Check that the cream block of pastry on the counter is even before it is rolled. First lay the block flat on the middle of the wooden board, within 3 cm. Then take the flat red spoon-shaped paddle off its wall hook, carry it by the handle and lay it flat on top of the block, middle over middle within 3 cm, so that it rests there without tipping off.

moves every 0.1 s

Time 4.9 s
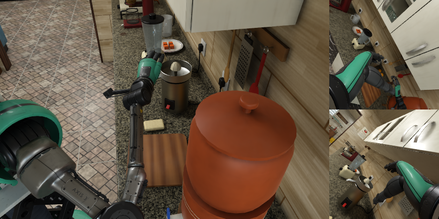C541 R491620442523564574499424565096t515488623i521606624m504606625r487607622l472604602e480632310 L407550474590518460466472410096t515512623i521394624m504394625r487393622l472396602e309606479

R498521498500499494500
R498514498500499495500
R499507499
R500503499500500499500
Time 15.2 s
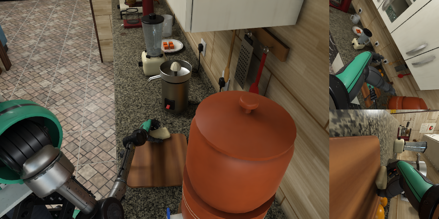C541 R494711453570564532463495593059t515512625i521586626m504587625r488582622l473583609e459668333 L407550474590518460466472410096t515512623i521394624m504394625r487393622l472396602e309606479

R500497499t501520497i500486499m500491500r500495500l500496500
R499490497501500501500
R499481492503501501500
R500474480506504501500
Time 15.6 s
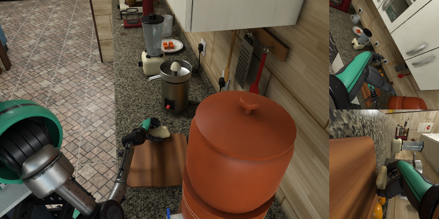C541 R493705451570563533464491593058t516512625i521585626m504586626r488578622l473580609e460667331 L407550474590518460466472410096t515512623i521394624m504394625r487393622l472396602e309606479

R501471467507506501500
R504479458506509500500
R507491454503511498500
R506508458497511498500
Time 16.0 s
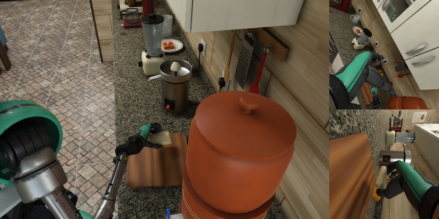C541 R495698432574561528476485596058t516512625i521585626m504586626r488578622l473580609e452666315 L407550474590518460465472410096t515512623i521394624m504394625r487393622l472396602e309606479

R503520466493511499500
R500522477492509500500
R499517486494506501500
R498509493
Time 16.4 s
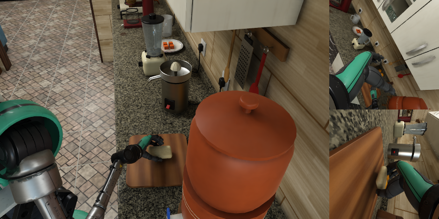C541 R495706423576564514487493599058t516512625i521585626m504586626r488578622l473580609e444667311 L407550474590518460466472410096t515512623i521394624m504394625r487393622l472396602e309606479

R499503497499501500500
R500500500499500500500t499520497m500492499
hold
hold
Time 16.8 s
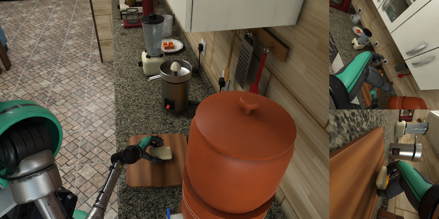C541 R495707423576564513487494599058t515512625i521585626m504586626r488578622l473580609e444667311 L407550474590518460466472410096t515512623i521394624m504394625r487393622l472396602e309606479

hold
R499502499
R499504499
R499505500
